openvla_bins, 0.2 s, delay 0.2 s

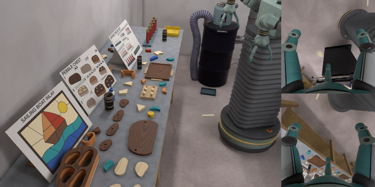R 672 -548 2059, 0 83 56, 16 55 -82, 142, tips 0 -82 147, 71 41 147, -71 41 147. L 762 -243 1729, 0 83 55, -16 -54 82, 142, tips 0 82 147, 71 -41 147, -71 -41 147. Base. Camera 981, 0 -83 -55

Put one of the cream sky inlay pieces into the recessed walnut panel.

128 128 128 128 128 128 255 128 128 128 128 128 128 128 128 128 128 128 128 128 128 128 255 128 128 128 128 128 128 128 128 128 157 102 148
